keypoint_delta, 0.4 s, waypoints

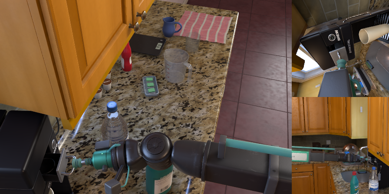R -164 579 391, -98 21 -2, 21 98 -3, 40. Camera 867, 0 69 72, 100 0 0

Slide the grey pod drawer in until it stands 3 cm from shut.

R521497500500500499500500499
